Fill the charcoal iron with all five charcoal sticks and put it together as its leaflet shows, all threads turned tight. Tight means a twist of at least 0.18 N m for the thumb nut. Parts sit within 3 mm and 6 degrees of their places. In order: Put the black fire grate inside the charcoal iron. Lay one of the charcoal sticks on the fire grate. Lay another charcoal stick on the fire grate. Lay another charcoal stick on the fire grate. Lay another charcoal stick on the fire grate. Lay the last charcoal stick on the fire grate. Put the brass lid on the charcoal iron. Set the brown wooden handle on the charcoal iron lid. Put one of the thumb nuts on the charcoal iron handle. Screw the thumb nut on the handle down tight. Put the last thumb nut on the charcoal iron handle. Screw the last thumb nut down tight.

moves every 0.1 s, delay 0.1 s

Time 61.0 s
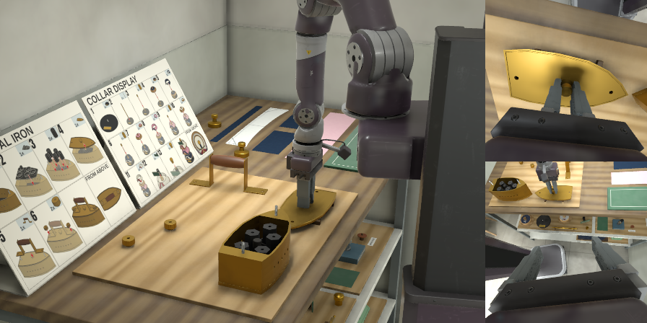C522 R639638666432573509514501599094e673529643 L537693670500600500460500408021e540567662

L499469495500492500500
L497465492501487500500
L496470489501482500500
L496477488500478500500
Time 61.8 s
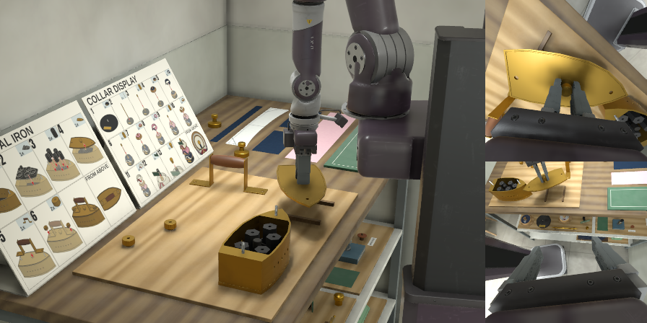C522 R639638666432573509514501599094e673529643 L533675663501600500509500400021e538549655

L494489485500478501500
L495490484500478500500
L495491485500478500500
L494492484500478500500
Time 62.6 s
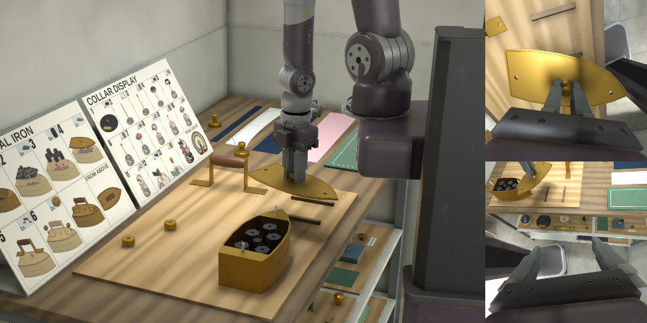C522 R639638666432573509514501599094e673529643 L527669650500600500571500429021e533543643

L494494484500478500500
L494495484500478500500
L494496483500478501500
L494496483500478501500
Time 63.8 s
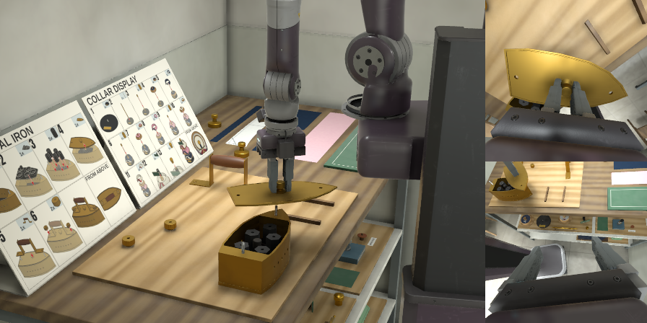C522 R639638666432573509514501599094e673529643 L518666629500600500597500526021e526540625

L494496483500478500500
L494496483499478500500
L493496484499478501500
L494497484500478501500
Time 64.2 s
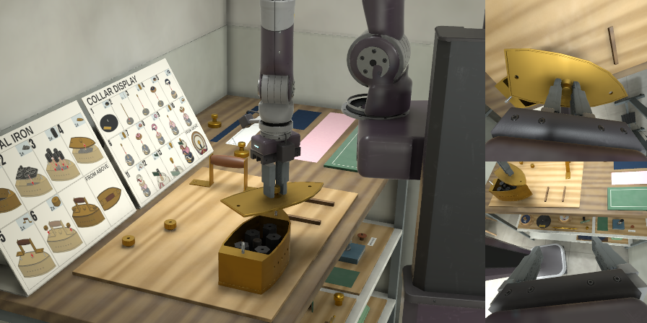C522 R639638666432573509514501599094e673529643 L515666622500600500582500557021e523540620

L494497483500477500500
L493497482499478500500
L492497481499479500500
L491499479500481501500
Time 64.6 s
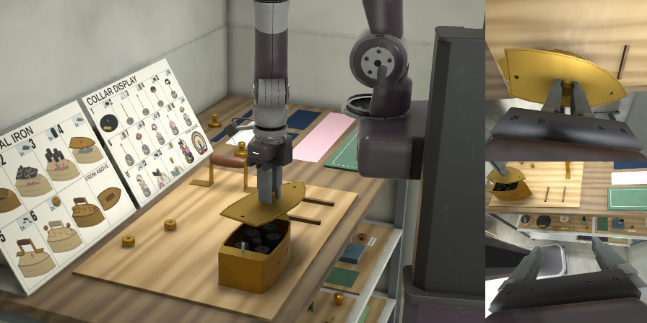C522 R639638666432573509514501599094e673529643 L511666615500600500558500582021e520539614

L491501476500485501500
L492502479499490500500
L495504486499495500500
L498504493
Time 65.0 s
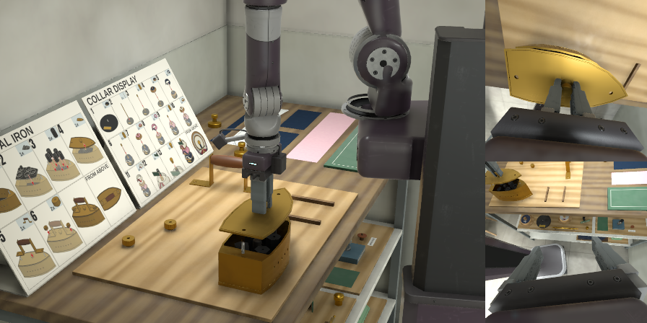C522 R639638666432573509514501599094e673529643 L507668606500600500540500592021e516541606

L500500497
hold
hold
hold
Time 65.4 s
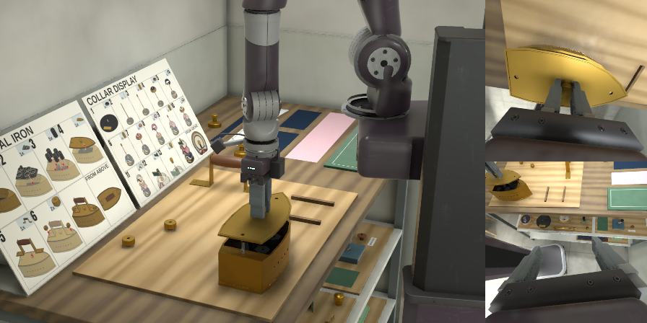C522 R639638666432573509514501599094e673529643 L507669605500600500540500592021e516542605

L501498500
L500500500
L501501500500499501500
L502502500
L501502500501500501500
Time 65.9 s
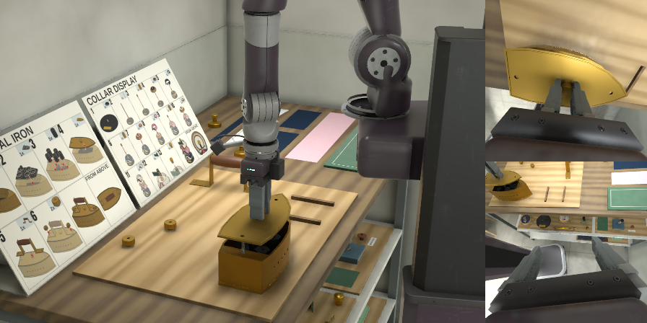C522 R638638666433573509514501599094e673529643 L507670605500600500539500592021e516544605

L501502500
L501501499
L501502499
L500502499
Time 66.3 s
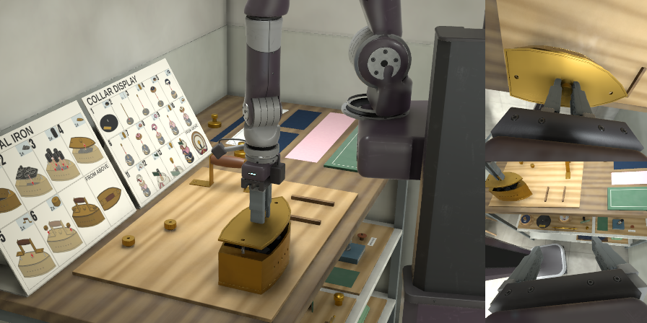C522 R639638666432573509514501599094e673529643 L507672605499600501539500592021e517546604

L502502499
L501502499
L501502500
L501502500
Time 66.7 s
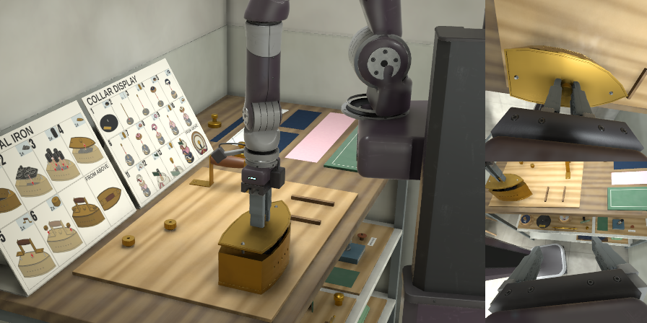C522 R639638666432573509514501599094e673529643 L507674605499600501539500592021e517548604

L501502499
L501502499
L501502499
L502502500
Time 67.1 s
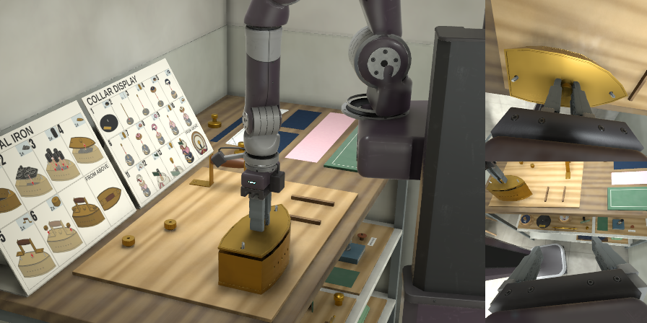C522 R639638666432573509514501599094e673529643 L507677605499600501539500592021e517550604

L501501500
L501500499
hold
hold
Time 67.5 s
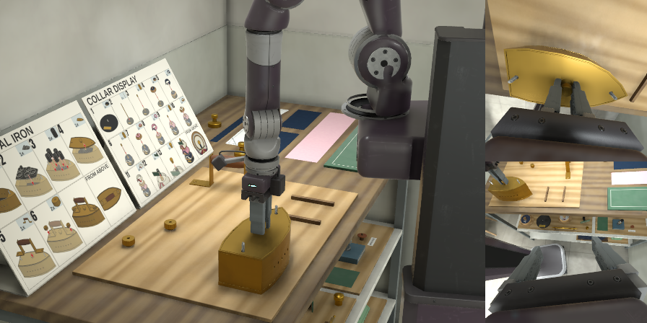C522 R639638666432573509514501599094e673529643 L507678605499600501539500592021e517552605

hold
L501500499500500500535
hold
hold
hold
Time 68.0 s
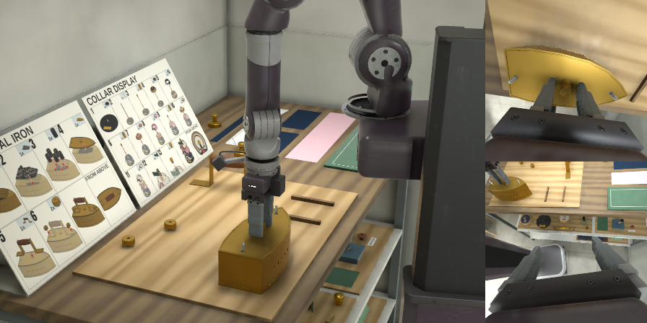C522 R639638666432573509514501599094e673529643 L507678605499600501539500592056e517552604

L500494500
L500484500
L499476509501505500500
L496472524502513500500
